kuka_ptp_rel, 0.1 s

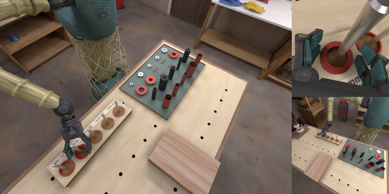R joints 121 63 29 109 -149 -45 -79, 795 -529 956, 69 -26 -68, -36 -93 0, 78. Torso joints 740. Base. Camera 1072 -383 1697, -37 35 -86, 63 78 4

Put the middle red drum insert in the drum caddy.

PTP_REL {A1 0.49, A2 0.10, A3 -0.19, A4 0.10, A5 0.33, A6 0.02, A7 -0.38}
GRIP(84.8)
